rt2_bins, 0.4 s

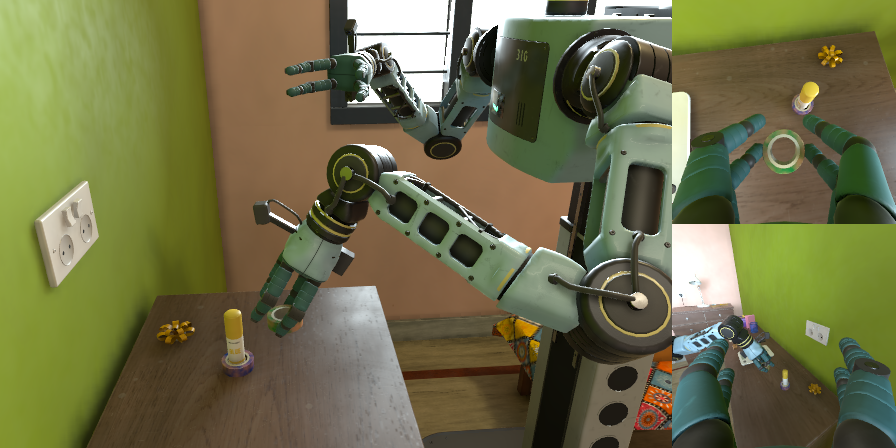R 416 -83 381, 50 86 -7, 87 -50 0, 112, tips 19 -66 131, 19 66 131, -19 66 131, -19 -66 131. L 506 230 133, 51 -7 -86, -15 -99 0, 38, tips 19 27 131, 19 -27 131, -19 -30 132, -19 29 132. Camera 470 828 504, -7 -92 -39, -100 8 -1

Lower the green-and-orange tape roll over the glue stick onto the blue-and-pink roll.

0 128 127 128 128 128 128 0 128 128 128 128 128 128 128 128 128 128 128 128 169 100 127 129 128 117 167 128 128 128 128 128 128 128 129 128 128 128 128
